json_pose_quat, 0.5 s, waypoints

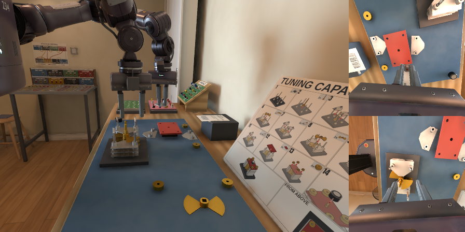R 423 7 985, 0 0 -100, 100 6 0, 46. L 553 158 982, 0 0 -100, -92 40 -1, 13. Base. Camera 380 -562 1148, 29 91 -29, 96 -29 4
{"right": {"position": [0.423, 0.007, 0.985], "rotation": [0.001, 0.687, 0.727, 0.001], "gripper": 0.046}, "left": {"position": [0.553, 0.158, 0.982], "rotation": [0.001, -0.548, 0.837, -0.003], "gripper": 0.013}, "base": [0.000, 0.000, 0.000]}

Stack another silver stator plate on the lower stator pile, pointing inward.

{"right": {"position": [0.479, -0.123, 0.984], "rotation": [-0.001, 0.460, 0.888, 0.001], "gripper": 0.033}, "left": {"position": [0.462, 0.055, 0.988], "rotation": [-0.001, -0.263, 0.965, 0.000], "gripper": 0.010}}
